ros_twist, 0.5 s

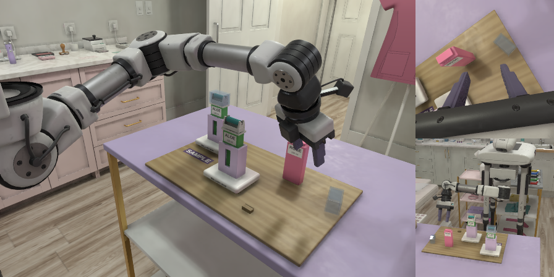R 715 -291 151, 47 1 -88, -26 -95 -15, 53. Camera 188 -542 453, 61 65 -45, 73 -68 1

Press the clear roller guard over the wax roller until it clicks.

twist: {linear: {x: 0.027, y: -0.126, z: -0.123}, angular: {x: -0.25, y: -0.34, z: 0.99}}
gripper: {position: 0.053}
